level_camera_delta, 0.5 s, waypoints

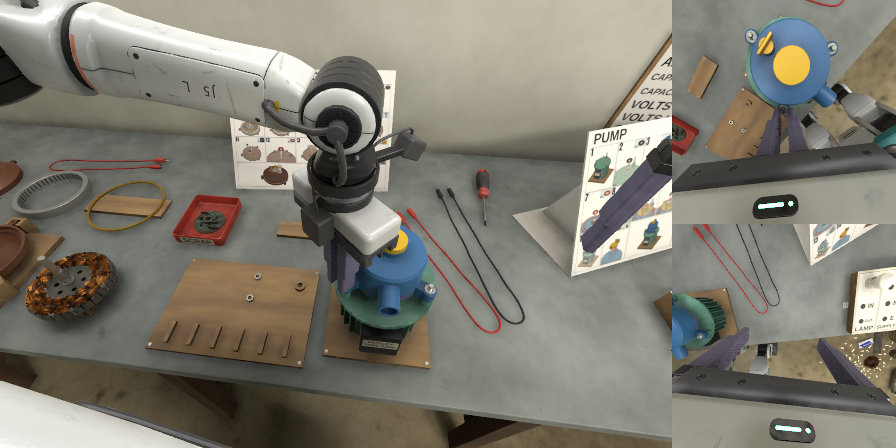R 374 282 205, 0 100 0, 93 0 -37, 128. L 7 377 235, 0 100 0, 63 0 -78, 12. Base. Head 15 48. Camera 561, 0 74 67, 100 0 0

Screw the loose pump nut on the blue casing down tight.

R500501500 L499500510500626500488 B500500500 E501500
